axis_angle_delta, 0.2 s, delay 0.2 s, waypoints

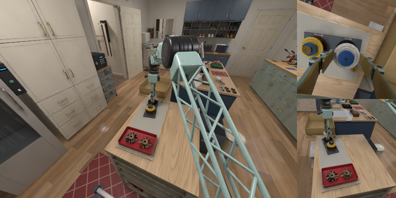R 889 525 141, 0 0 -100, 98 18 0, 87. Camera 61 243 719, 75 30 -59, 37 -93 0

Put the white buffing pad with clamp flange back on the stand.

position: 0.1 0.0 -1.4; rotation: 0.50 0.52 -0.69 0.1; gripper: 8.2
